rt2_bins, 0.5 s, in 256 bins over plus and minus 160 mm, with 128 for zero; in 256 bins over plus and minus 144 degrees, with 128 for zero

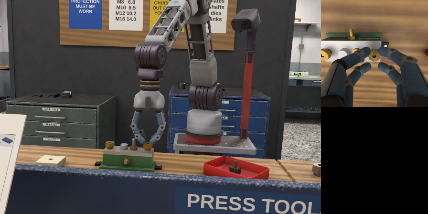R 771 -195 98, 0 0 -100, -3 100 0, 13, tips 18 -14 147, 18 15 146, -18 15 147, -18 -15 147. Camera 1750 -81 363, -98 -8 -17, -9 100 3

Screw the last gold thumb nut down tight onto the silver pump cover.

0 128 128 118 128 128 169 228 128 128 128 128 128 128 128 128 128 128 128 128
